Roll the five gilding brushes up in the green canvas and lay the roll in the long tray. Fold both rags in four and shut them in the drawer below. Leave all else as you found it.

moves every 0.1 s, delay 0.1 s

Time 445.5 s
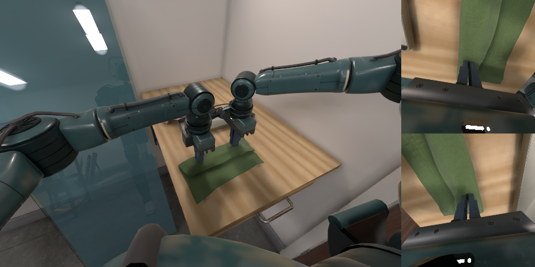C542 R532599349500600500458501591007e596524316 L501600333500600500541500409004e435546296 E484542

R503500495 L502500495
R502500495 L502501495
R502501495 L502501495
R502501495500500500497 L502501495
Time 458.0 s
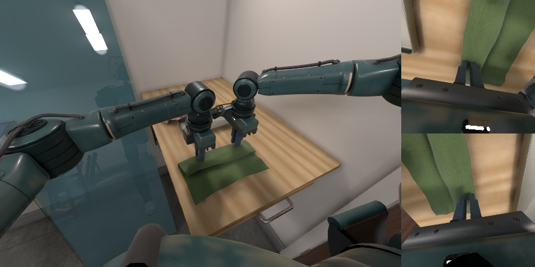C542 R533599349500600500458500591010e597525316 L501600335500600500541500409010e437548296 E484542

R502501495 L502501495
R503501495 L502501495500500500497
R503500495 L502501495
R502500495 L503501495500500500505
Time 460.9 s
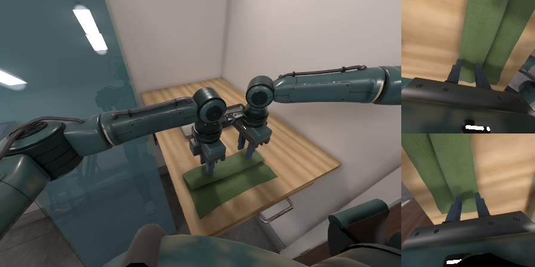C542 R538597338500600500458500591036e606526310 L506598323501600500541500409035e437548296 E484542

R500499496500500500517 L501498497500500500516
R500499496 L500498496
R501499496500500500517 L500498496500500500516
R501500496 L501499496
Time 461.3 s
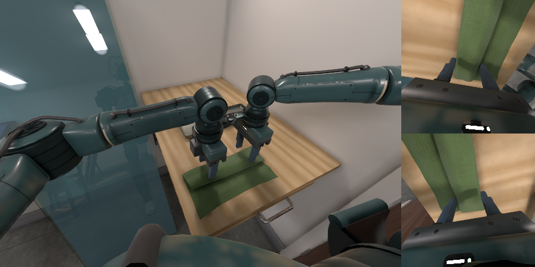C542 R538597336500600500458500591062e606526309 L507597322501600500541500409060e436548296 E484542

R501501496500500500511 L502501496500500500509
R501502496 L502502496
R502502497 L501502497
R501502498
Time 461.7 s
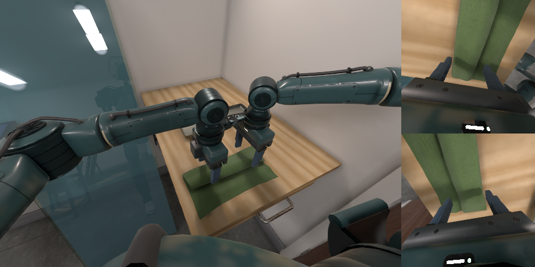C542 R539597334500600500458500591077e607526309 L507597320501600500541500409074e436549296 E484542

L500501500
hold
hold
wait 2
R500502500 L500502500
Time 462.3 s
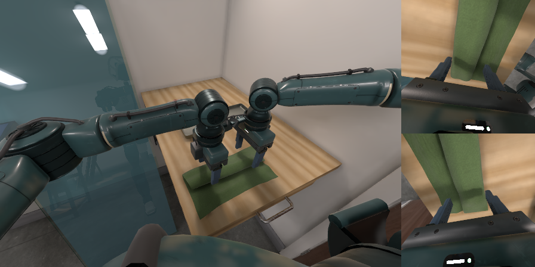C542 R539597334500600500458500591077e607526309 L507597320501600500541500409074e436549296 E484542

R500504500 L500504500
R500505500 L500506500
R500505500 L500506500
R500506500 L500506500
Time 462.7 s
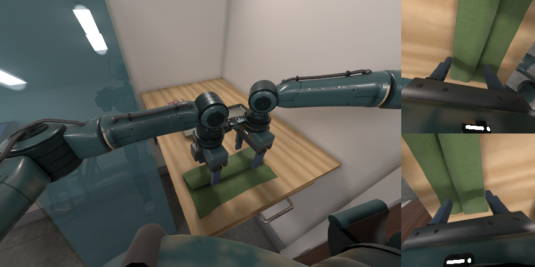C542 R539599334500600500458500591077e607527309 L507599320501600500541500409074e436550296 E484542

R500506500 L500505500
R501506500 L500506500
R500506500 L500506500
R500506500 L500506500
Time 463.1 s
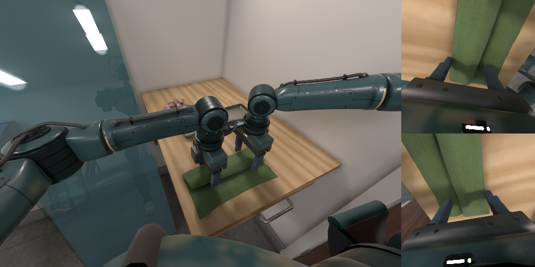C542 R539602334500600500458500591077e607528309 L507602320501600500541500409074e436551295 E484542

R500506500 L500506500
R500505500 L500506500
R500505500 L500505500
R501500500 L500498500
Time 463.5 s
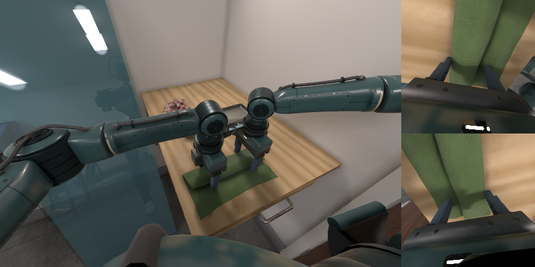C542 R539604334500600500458500591077e607529310 L507604320501600500541500409074e437552295 E484542

hold
hold
hold
hold
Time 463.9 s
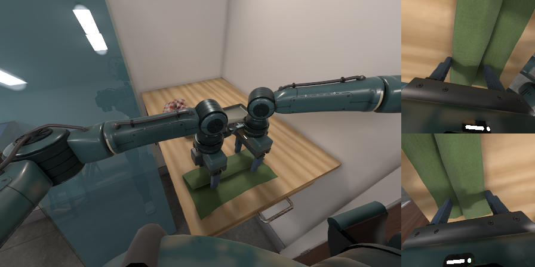C542 R539603334500600500458500591077e607529309 L507603320501600500541500409074e436552295 E484542

hold
L500501500
R499502501 L500502501
R499503501 L500503501
R499504501 L500503501
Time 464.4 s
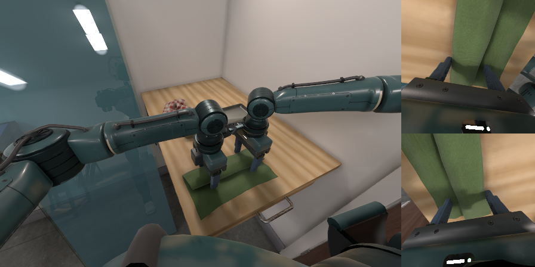C542 R539604334500600500458500591077e606529310 L507604320501600500541500409074e437552295 E484542

R499503501 L500503501
hold
hold
hold
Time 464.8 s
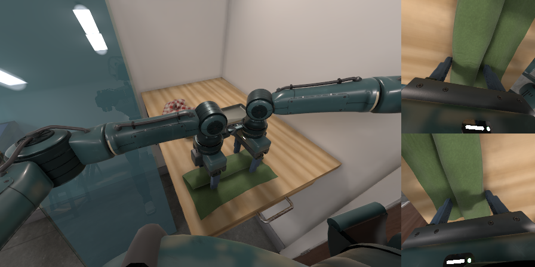C542 R539604335500600500458500591077e606529310 L507605321501600500541500409074e437553295 E484542

R500500500500500500497 L500500500500500500497
hold
R500500500500500500497
L500500500500500500497
R500500500500500500497
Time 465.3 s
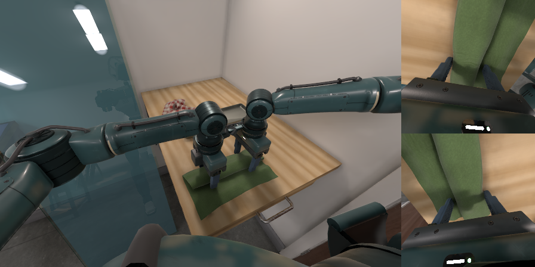C542 R539604335500600500458500591072e606529310 L507605321501600500541500409068e437553295 E484542

L500500499500500500497
R500500500500500500497
L500500500500500500497
R500500500500500500497
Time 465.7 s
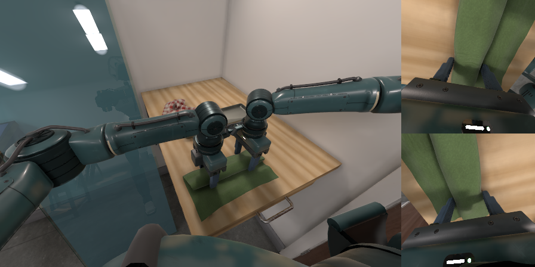C542 R539604335500600500458500591066e606529310 L507605320501600500541500409062e437553295 E484542

L500500500500500500497
R500500500500500500497
L500500500500500500497
R501500499500500500497
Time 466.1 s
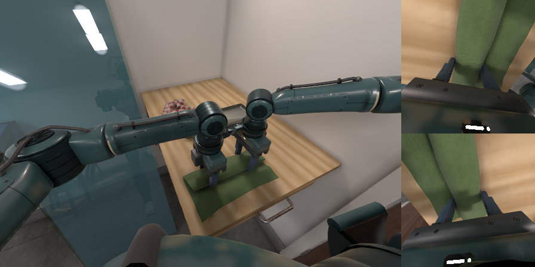C542 R539604335500600500458500591060e606529310 L507605320501600500541500409056e437553295 E484542

L500500500500500500497
R500500500500500500497
L500500500500500500497
R500500500500500500497
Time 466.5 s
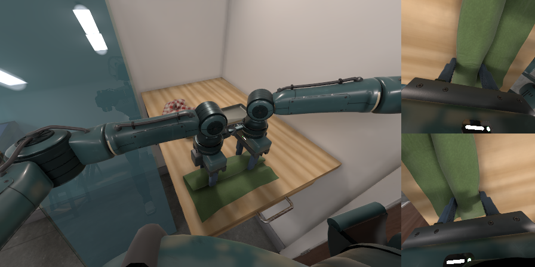C542 R539604335500600500459500591054e606529310 L507605321501600500541500409050e437553295 E484542

L500500500500500500497
R500500500500500500497
L500500500500500500497
R500501500499500500497
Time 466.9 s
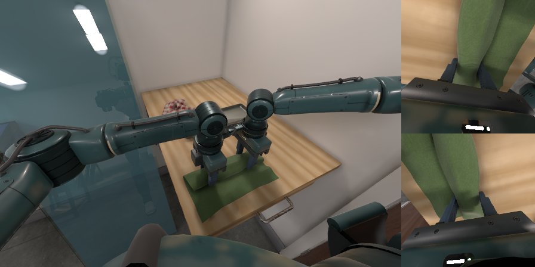C542 R539604335500600500459500591049e606529310 L507604321501600500541500409045e437553295 E484542

L500501500500500500497
R500500500500500500497
L500500500500500500497
R500500500500500500497
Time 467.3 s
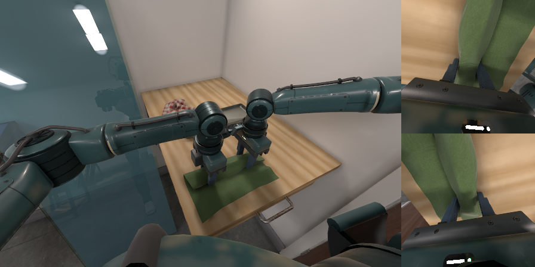C542 R539604335500600500459500591043e606529310 L507605321500600500541500409040e437553295 E484542

L500500500500500500497
R500501500500500500497
L500500500500500500497
hold
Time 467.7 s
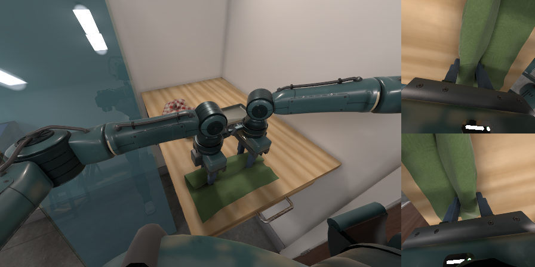C542 R539604335500600500459500591039e606529310 L507605320500600500541500409035e436553295 E484542

R500500500500500500497 L500500500500500500497
hold
R500500500500500500497 L500500500500500500497
hold
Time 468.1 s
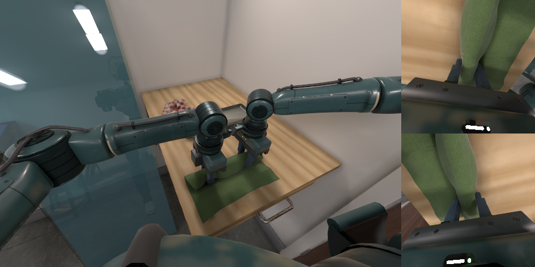C542 R539604335500600500459500591032e606529310 L507604320500600500541500409028e436553295 E484542

R500500500500500500497 L500500501500500500497
hold
R500500500500500500497
hold
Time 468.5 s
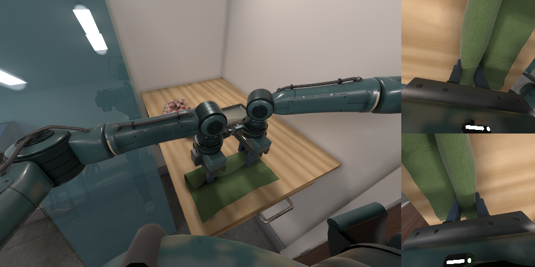C542 R539604335500600500459500591029e606529310 L507604321500600500541500409025e437553295 E484542

R500500500500500500497
hold
hold
hold
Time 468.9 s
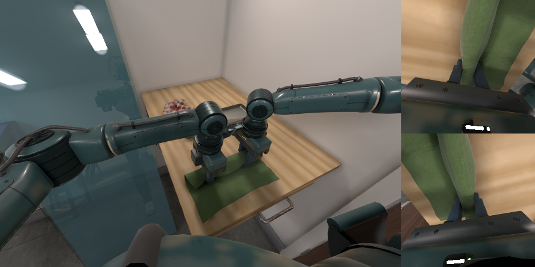C542 R539604335500600500459500591026e606529310 L507604321500600500541500409026e437553295 E484542

Re501504500
Re503513499
R499501500e504520499
Re503522499
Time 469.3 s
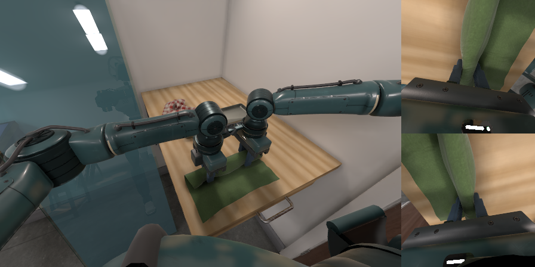C542 R539604335500600500459500591026e607534310 L507604321500600500541500409026e437553295 E484542

Re503522498 Le500499500
Re503523497
Re501520498
Re500521498
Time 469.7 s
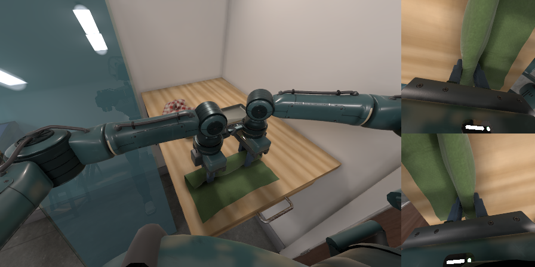C542 R539604335500600500459500591026e608543309 L507605321500600500541500409026e436553295 E484542

Re501521497
Re499523497
Re499521497
Re498522497
